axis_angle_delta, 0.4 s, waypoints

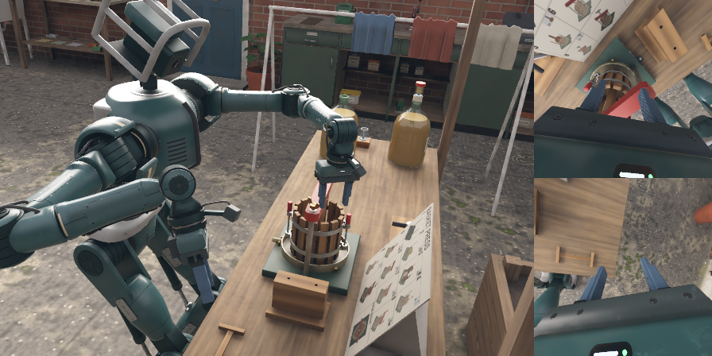R 363 -417 321, 35 -19 -92, 37 -87 32, 60. L 530 56 283, 0 2 -100, -86 -51 -1, 58. Base. Camera 636 -1039 913, -23 86 -46, 96 28 5

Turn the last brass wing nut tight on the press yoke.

right position: 0.0 0.0 0.0
left position: -3.5 -0.5 -0.1; rotation: -0.09 0.01 1.00 3.3; gripper: 5.8
base: 0.0 0.0 0.0
